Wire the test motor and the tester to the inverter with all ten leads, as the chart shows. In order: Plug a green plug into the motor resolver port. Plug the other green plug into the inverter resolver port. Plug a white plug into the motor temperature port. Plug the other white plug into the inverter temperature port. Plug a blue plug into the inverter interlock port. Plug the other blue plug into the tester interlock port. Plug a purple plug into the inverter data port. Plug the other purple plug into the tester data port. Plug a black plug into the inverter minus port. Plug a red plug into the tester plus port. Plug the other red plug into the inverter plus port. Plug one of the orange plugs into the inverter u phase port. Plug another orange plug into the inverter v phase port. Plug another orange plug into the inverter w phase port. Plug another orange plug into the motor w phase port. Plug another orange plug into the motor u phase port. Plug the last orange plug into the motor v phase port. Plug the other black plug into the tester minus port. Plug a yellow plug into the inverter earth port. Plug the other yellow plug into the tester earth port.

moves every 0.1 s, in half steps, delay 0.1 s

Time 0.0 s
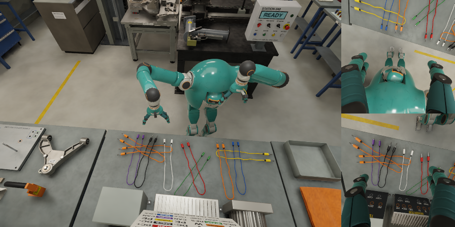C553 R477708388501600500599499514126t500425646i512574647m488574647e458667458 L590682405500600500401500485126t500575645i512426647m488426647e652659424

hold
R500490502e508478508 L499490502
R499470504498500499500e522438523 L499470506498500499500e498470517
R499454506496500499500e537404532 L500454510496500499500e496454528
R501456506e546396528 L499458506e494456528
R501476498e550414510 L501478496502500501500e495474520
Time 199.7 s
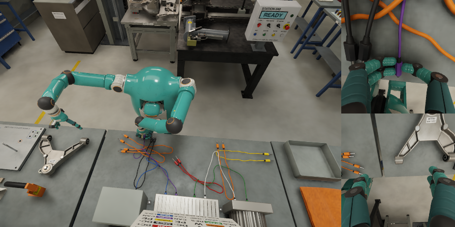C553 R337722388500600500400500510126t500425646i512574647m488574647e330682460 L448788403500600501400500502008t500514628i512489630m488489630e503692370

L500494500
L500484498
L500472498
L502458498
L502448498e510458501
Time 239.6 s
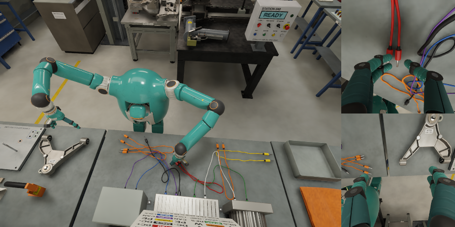C553 R343706380500600500400500510126t500425646i512574647m488574647e321651451 L509774350493599508423500436025t500522645i512479647m488479647e560676388

L497510492
L497520486500502500500
L497524488e486508483
L499522492e489504487
L498518496
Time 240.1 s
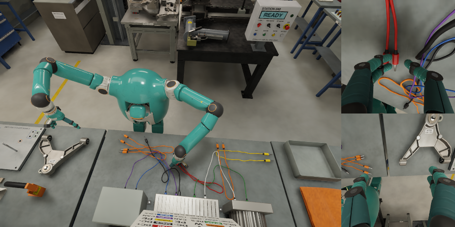C553 R343706380500600500400500510126t500425646i512574647m488574647e321652451 L509778348493599508423500437025t500522645i512479647m488479647e559678386

L496516496
L496514496
L493514495
L491512493
L491512495
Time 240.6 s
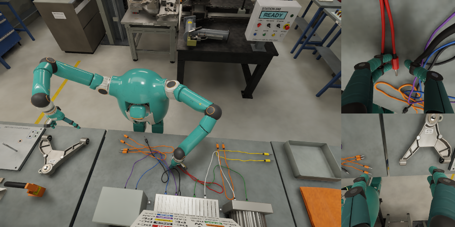C553 R343706380500600500400500510126t500425646i512574647m488574647e321652451 L507782347493599508423500437025t500522645i512479647m488479647e556680383

L496506496
hold
hold
hold
L502500500500484500500
L502500498502470500500
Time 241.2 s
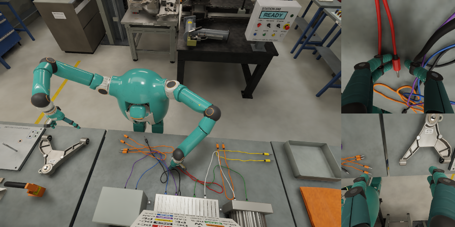C553 R343706380500600500400500510126t500425646i512574647m488574647e321652450 L507783346493599508423500437025t500522645i512479647m488479647e555681382

L502500500502478500500
hold
hold
hold
L500502500t500496501i500505500m500506500
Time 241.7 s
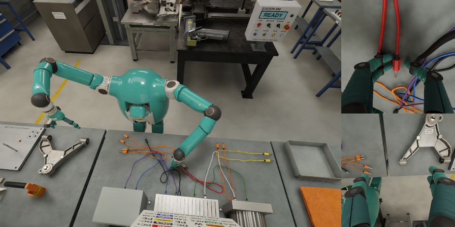C553 R343706380500600500400500510126t500425646i512574647m488574647e321652450 L507783346492599508432500426025t500522645i512479647m488479647e556681382

L500504500
L500506500t500495500i500505500m500506500
Lt500494499i500505500m500506499
Lt500494499m500506499
L500504498t500499500i500504501m500501500
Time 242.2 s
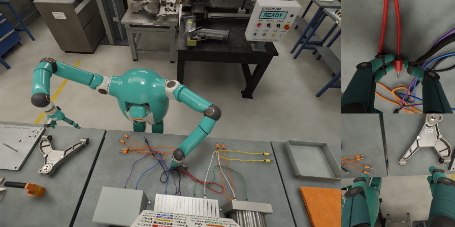C553 R343706380500600500400500510126t500425646i512574647m488574647e321652451 L507783346493599508433501426015t500517646i512484646m488486647e556681382

L500502498t500496499i500502500m500504499
L500500498t500487495i500509497m500511496
L500496498t500478489i500516493m500518492
L498490498t500476488i500518492m500520491
L498478498t500480490i500515494m500518492
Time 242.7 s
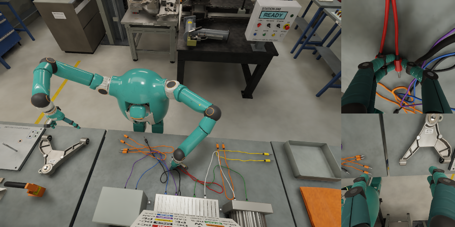C553 R343706380500600500400500510126t500425646i512574647m488574647e321652450 L507783346493599508432501426010t500514645i512486646m488487647e556681382

L500464498t500485493i500511496m500514494
L499440494500496500500
L499418492500486500500
L499394490502462498500e511452529
L495378488504436498500t500483492i500512495m500515494e505444530
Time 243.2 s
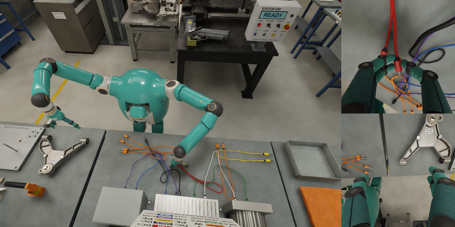C553 R343706380500600500400500510126t500425646i512574647m488574647e321652451 L507770345492599507436500423009t500513645i512486646m488487647e558675386

L481374486504422498500e496442524
L461384488506416497500t500481491i500514494m500517493
L423416489506412499500t500479490i500516494m500519492
L391456492504412500500t500478489i500517493m500519491
L375494496504412500500i500516493e417466451
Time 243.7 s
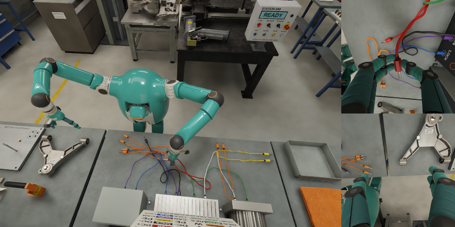C553 R343706380500600500400500510126t500425646i512574647m488574647e321652450 L498739341489599503502503400009t500513645i512487646m488487647e555661390

L371516498504412502500
L371526498504412504500
L371528498504412504500
L371530494502412504500
L376532483500414504500
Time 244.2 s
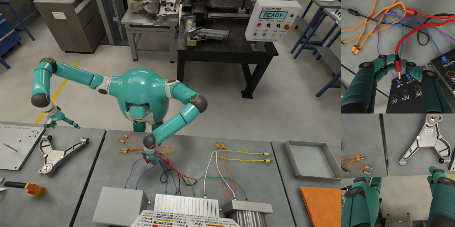C553 R343706380500600500400500510126t500425646i512574647m488574647e321652450 L463743340487599497574507433009t500513645i512487646m488487647e529655376

L394538458500428504500
L417542429500448504500
L452536412500472502500
L480526410
L496512430
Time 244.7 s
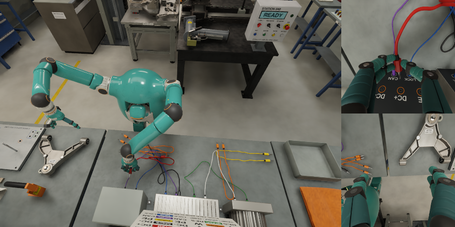C553 R343706380500600500400500510126t500425646i512574647m488574647e321652450 L437752326489599491598510482009t500513645i512487646m488487647e500662368

L500504456498500502500
L500500478t500480491i500514494m500517493
L499500492t500485493i500511495m500514494
hold
Lt500484493
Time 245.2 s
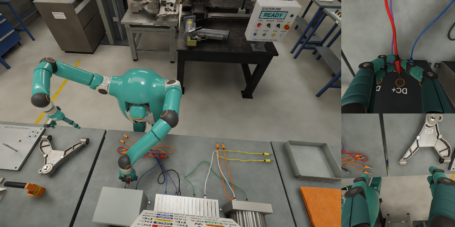C553 R343706380500600500400500510126t500425646i512574647m488574647e321652451 L437754315488599491598510483009t500513645i512487646m488487647e497670365

Li500511496
hold
hold
L501500494502506500500
L505500489504512500500
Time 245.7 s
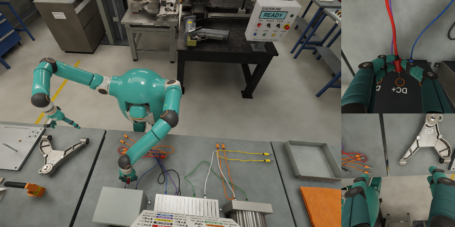C553 R343706380500600500400500510126t500425646i512574647m488574647e321652451 L437754315488599491598510483009t500513645i512487646m488487647e497670366

L505500487506514499500
L505498487504514500500
L501500490
L499500488
L499498484
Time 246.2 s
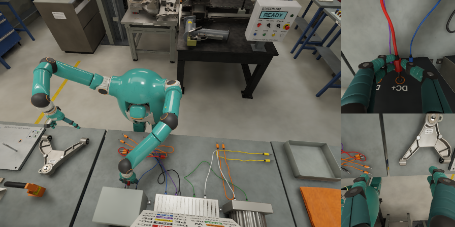C553 R343706380500600500400500510126t500425646i512574647m488574647e321652451 L438754312488599495596511473009t500513645i512486646m488487647e496674364

L498500482
L499500488
hold
hold
L500500500
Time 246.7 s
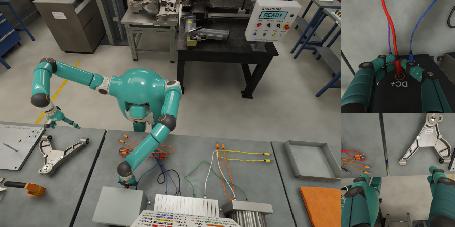C553 R343706380500600500400500510126t500425646i512574647m488574647e321652451 L437754309488599495596511473010t500513645i512486646m488487647e494676364

hold
L500500498t500482491i500514494m500516493
L499500492t500479489i500516493m500519492
L499500486t500478489
L498500478t500477488i500518492m500520491
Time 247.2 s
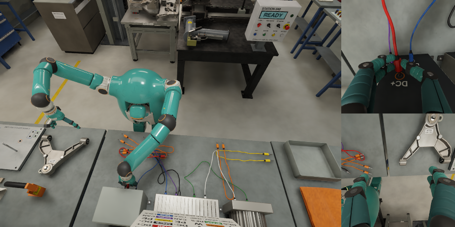C553 R343706380500600500400500510126t500425646i512574647m488574647e321652451 L437754309488599495596511473009t500513645i512487646m488487647e494677364

L497500472t500474486i500520491m500523489
L497500468t500472484i500522490m500525488
L497498464t500471482i500523488m500526487
L497500472
hold
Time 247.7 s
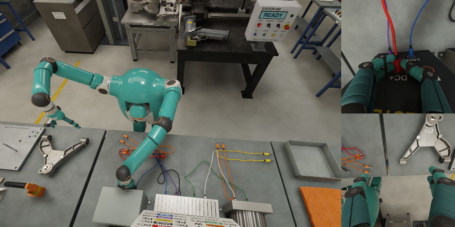C553 R343706380500600500400500510126t500425646i512574647m488574647e321652451 L437754304488599496596510473009t500513645i512486646m488487647e488682364

hold
hold
L499500490498500500500t500472483i500523489
L502500498500500500500t500479489i500517493m500518492
L502500500t500496497i500504498m500504497
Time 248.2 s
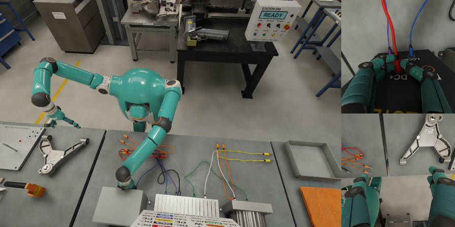C553 R343706380500600500400500510126t500425646i512574647m488574647e321652451 L437754304488599496596510473008t500512644i512486646m488487647e488682364

L500498500t500508501i500494501m500494500
L501488510t500509501i500493500m500492500
L504476524t500509501i500493500m500492500
L518466546t500504501i500496500m500496500
L535466569500506500500i500499500m500499500
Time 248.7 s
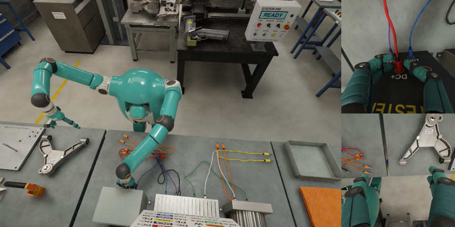C553 R343706380500600500400500510126t500425646i512574647m488574647e321652450 L438751307488599496596510473025t500522645i512480646m488479646e491678364

L549478578502530498500t500499500m500501500e578436517
L555496573502556498500
L545506556502580498500
L536508539502596496500
L531512531502604496500
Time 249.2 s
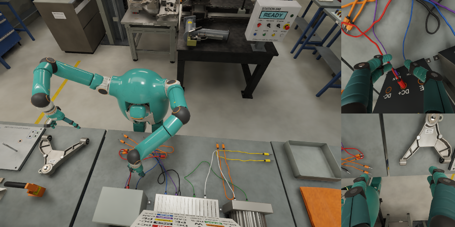C553 R343706380500600500400500510126t500425646i512574647m488574647e321652450 L450747325489599501573509432025t500522645i512479646m488480646e511665367

L529512529500604496500
L529512531500604496500
L531512531500602498500e522508502
L531512529498602498500
L531512531496604498500
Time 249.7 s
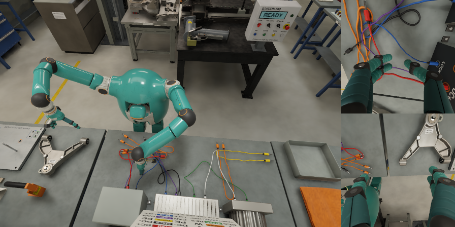C553 R343706380500600500400500510126t500425646i512574647m488574647e321652451 L458751334498600507485507401025t500522645i512479646m488480646e519669367

L529514531498604500500
L529512531498602500500
L529514531496602500500e533502509
L529514531496604500500e535500511
L529514531498604502500e537506513
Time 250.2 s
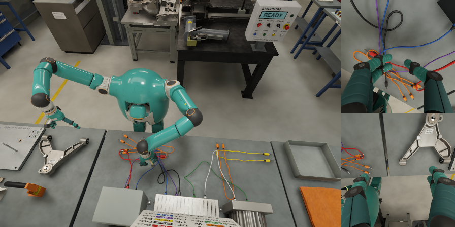C553 R343706380500600500400500510126t500425646i512574647m488574647e321652451 L466754342504600502410504457025t500522645i512479646m488480646e527671369

L529516531498602502500e541508514
L529516529498602504500e542508516
L529520531498604504500e541514514
L527520530498604504500e542512516
L527522532500602504500e538514517
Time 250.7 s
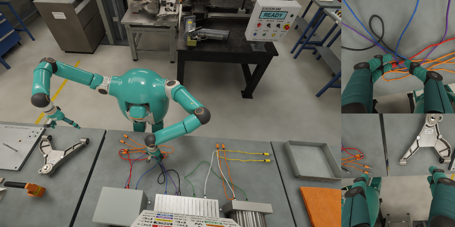C553 R343706380500600500400500510126t500425646i512574647m488574647e321652451 L474759351501600497414502550025t500522645i512479646m488480646e538673373

L525520530500602504500e536514519
L527526530500600504500e532516517
L529536533502586502500
L528542540502566502500
L521536534500536502500
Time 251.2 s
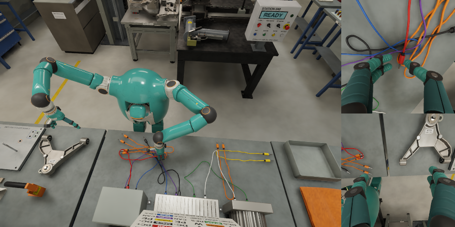C553 R343706380500600500400500510126t500425646i512574647m488574647e321651451 L481767360497600499483500599025t500522645i512479646m488480646e548677377

L516528523500512500500
L509516511
L503506506
hold
L500500500
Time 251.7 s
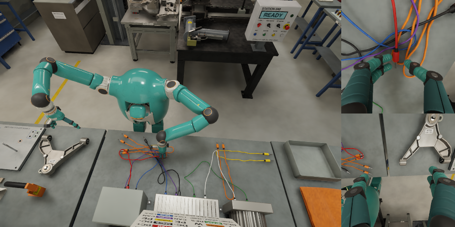C553 R343706380500600500400500510126t500425646i512574647m488574647e321651451 L484772364497600500494500600025t500522645i512479646m488480646e551681379

hold
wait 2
L502514496500500498500
L505530491499500494500
L503534494
L502530496
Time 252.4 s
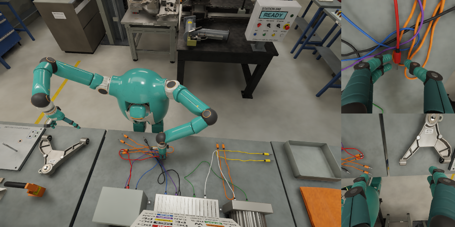C553 R343706380500600500400500510126t500425646i512574647m488574647e321651451 L485776363499600500494500600025t500522645i512479646m488480646e550682377

L500524498
L498518500
L492510501
L488504499
hold
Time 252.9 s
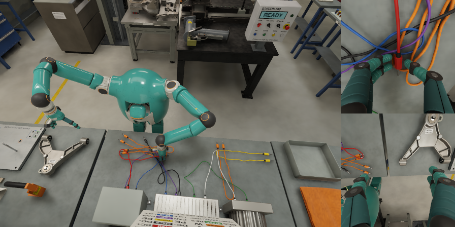C553 R343706380500600500400500510126t500425646i512574647m488574647e321651451 L484781363499600500493500600025t500522645i512479646m488480646e548686375

hold
hold
hold
L498498498502486500500e496494496
L496498498502476500500
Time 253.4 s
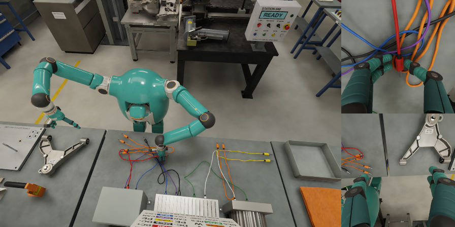C553 R343706380500600500400500510126t500425646i512574647m488574647e321651451 L483781363499600500492500600025t500522645i512479646m488480646e548686375

L498500500500482500500
L500500500
hold
hold
hold
L500502500t500495500i500504500m500504500
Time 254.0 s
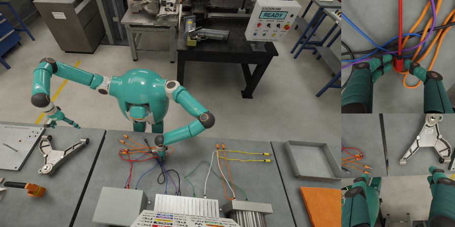C553 R343706380500600500400500510126t500425646i512574647m488574647e321652450 L483781362499600500482500598025t500522645i512479646m488480646e547686374

L500504500
Lt500495500i500504500m500504500
L500502500t500495500i500504500m500505500
Lt500495500i500504500
Lt500501500i500505500m500499500
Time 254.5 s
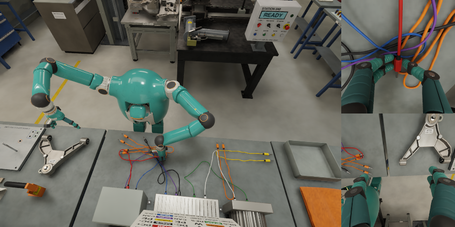C553 R343706380500600500400500510126t500425646i512574647m488574647e321652450 L483781362499600500482500598015t500516646i512483646m488484647e547686374

L500498500t500501500i500502500m500499500
L500494500t500490496i500507497m500508497
L500492500t500480492i500513495m500515495
L500488500t500481492i500513495m500515495
L502478500t500483492i500512495m500513495
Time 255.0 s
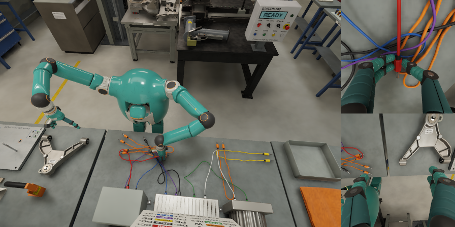C553 R343706380500600500400500510126t500425646i512574647m488574647e321652450 L483781362499600500482500598011t500514645i512486646m488486646e547686374

L506464499
L510452499
L514444499
L520440498
L528438497500496500500e525462534
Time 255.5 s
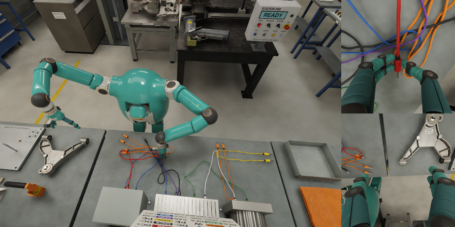C553 R343706380500600500400500510126t500425646i512574647m488574647e321652450 L485770362499600500482500598011t500514645i512486646m488486646e551680378

L538430494500478500500
L543422492502454500500
L545428492502432498500
L545434492500420498500t500481491i500514494m500514494
L545436492500414500500t500483492i500513495m500513495
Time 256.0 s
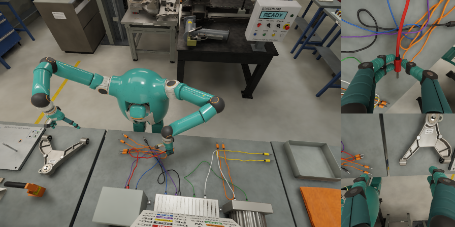C553 R343706380500600500400500510126t500425646i512574647m488574647e321651451 L495751361499600500452500588011t500514645i512486646m488486646e560670390

L548438494500414500500i500512495e527478548
L549440491502414498500e522476544
L549442491502414498500
L549442491500412500500
L551442491500412500500
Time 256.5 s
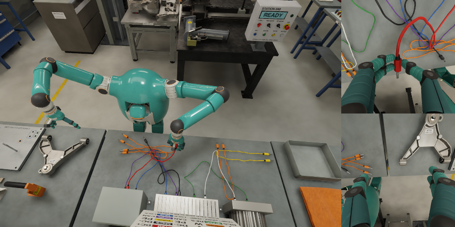C553 R343706380500600500400500510126t500425646i512574647m488574647e321651451 L508734359500600500403500525011t500514645i512486646m488486646e568665403

L551442491500414498500
L551442491500414498500
L549442491500418498500
L547444492502426500500
L540456494500452500500
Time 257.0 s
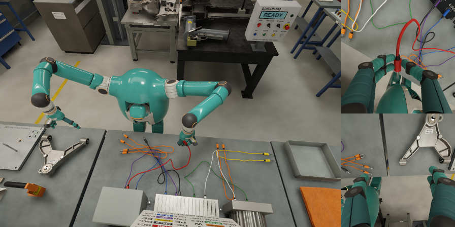C553 R343706380500600500400500510126t500425646i512574647m488574647e321651451 L522718357500600499415500447011t500514645i512486646m488486646e572665412

L528470495500478498500
L514484497
hold
L500500500500500500500
hold
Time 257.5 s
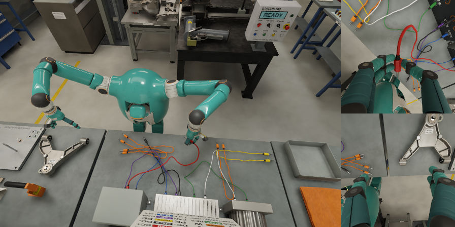C553 R343706380500600500400500510126t500425646i512574647m488574647e321651451 L529711356500600500429500429011t500514645i512486646m488486646e573664414

hold
hold
hold
L498502498500498500500
L489512491500492500500
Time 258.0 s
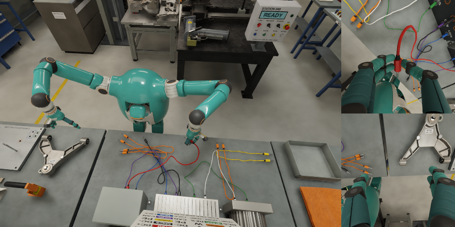C553 R343706380500600500400500510126t500425646i512574647m488574647e321651451 L529711356500600500430500429011t500514645i512486646m488486646e573664414

L480524484500480500500e488492483
L472536477500454502500e483490473
L463542471502428502500
L459548468502410504500
L457556466500400504500t500481491i500513494m500514494
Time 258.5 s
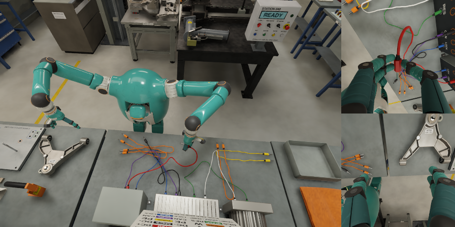C553 R343706380500600500400500509126t500425646i512574647m488574647e321651451 L523718351499600500457500410011t500514645i512486646m488486646e570663408

L456556464498394504500t500479490i500515494m500516494e478500460
L458554462499394506500t500477488i500517493m500518493e474498462
L460554460497394506500e472502460
L462554459496394504500e470504459
L464556457496396504500e464500457
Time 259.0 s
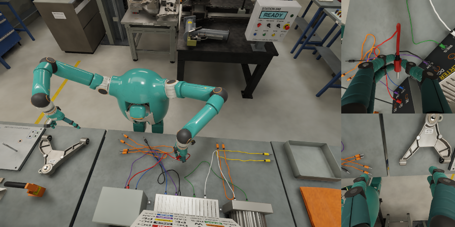C553 R343706380500600500400500510126t500425646i512574647m488574647e321652451 L511733340495600497549500413010t500513645i512486646m488486646e563663397

L465556451496398502500e460504454
L470560437496414502500e451514444
L477570422496436500500
L484562411496466500500
L490546411498488500500
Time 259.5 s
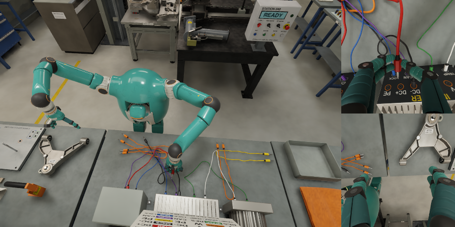C553 R343706380500600500400500510126t500425646i512574647m488574647e321651451 L503750324498600491598500478010t500513645i512486646m488486646e550667382

L494526432
L496508456
L500498478t500480490i500515494m500516494
L499498492t500484492i500512495m500512495
hold
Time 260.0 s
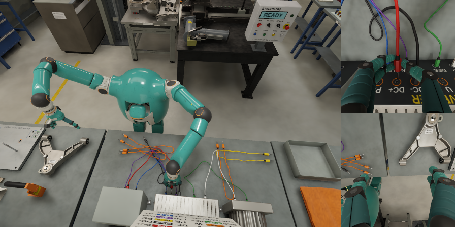C553 R343706380500600500400500510126t500425646i512574647m488574647e321651451 L501757309499600490599499483010t500513645i512486646m488486646e540674373

hold
hold
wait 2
L495500494500498500500
L491500489502496500500
L493500491
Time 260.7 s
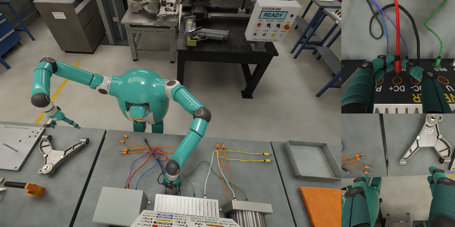C553 R343706380500600500400500510126t500425646i512574647m488574647e321651451 L500757308499599490599500484011t500514645i512486646m488486646e539674373

L497500492
L499500494
L499500492
L499500486
L499500484
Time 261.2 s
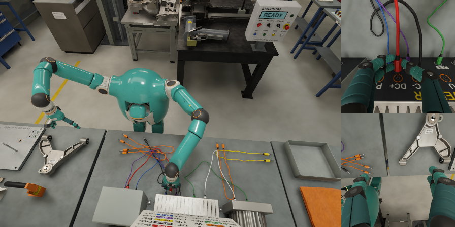C553 R343706380500600500400500510126t500425646i512574647m488574647e321651451 L500757305499600491599500485011t500514645i512486646m488486646e537675371

L499500490
L500500496
hold
hold
L499500494t500481491i500514494m500515494
L499500486t500478489i500516493m500517493
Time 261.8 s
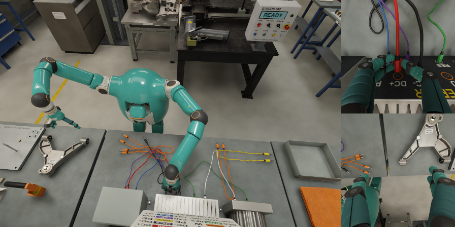C553 R343706380500600500400500510126t500425646i512574647m488574647e321651451 L499757303499600491599500485011t500514645i512486646m488486646e535676370

L498500478i500517493
L497498472t500475486i500519491m500520491
L497500468t500472484i500521490m500522490
L497498464t500470482i500524489m500524489
L497498472
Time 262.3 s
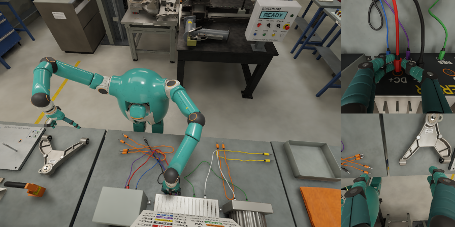C553 R343706380500600500400500509126t500425646i512574647m488574647e321651451 L499757299499600492599500485010t500513645i512486646m488486646e531679368

Li500524488
hold
hold
L499498492498500500500t500477488i500518492m500519492
L500500498500500500500t500492497i500507498m500507498
